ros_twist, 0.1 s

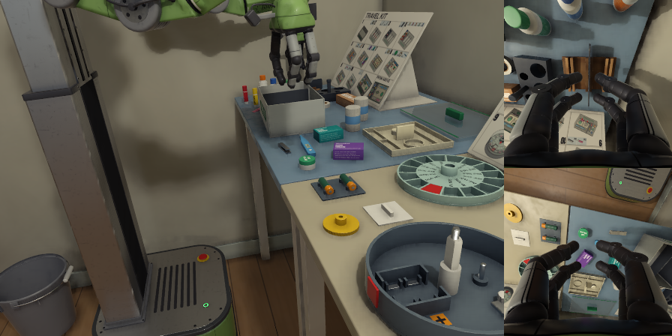R 434 -339 997, 0 0 -100, -22 97 0, 24, tips 18 -20 147, 18 20 147, -18 20 147, -18 -19 146. L 625 300 904, -1 0 -100, -10 100 0, 18, tips 18 17 146, 18 -16 147, -18 -17 147, -18 17 146. Base. Camera 247 -1069 1147, 10 91 -41, 98 -16 -11

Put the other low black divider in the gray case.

right_twist: {linear: {x: 0.000, y: 0.000, z: 0.000}, angular: {x: 0.00, y: 0.00, z: 0.00}}
right_gripper: {position: 0.025}
right_thumb: {thumb_x: 0.000, thumb_y: 0.000, thumb_z: 0.000}
right_index: {index_x: 0.000, index_y: 0.000, index_z: 0.000}
right_middle: {middle_x: 0.000, middle_y: 0.000, middle_z: 0.000}
right_ring: {ring_x: 0.000, ring_y: 0.000, ring_z: 0.000}
left_twist: {linear: {x: 0.002, y: 0.006, z: -0.004}, angular: {x: 0.00, y: 0.00, z: 0.00}}
left_gripper: {position: 0.017}
left_thumb: {thumb_x: 0.000, thumb_y: 0.000, thumb_z: 0.000}
left_index: {index_x: 0.000, index_y: 0.000, index_z: 0.000}
left_middle: {middle_x: 0.000, middle_y: 0.000, middle_z: 0.000}
left_ring: {ring_x: 0.000, ring_y: 0.000, ring_z: 0.000}
cmd_vel: {linear: {x: 0.000, y: 0.000}, angular: {z: 0.00}}
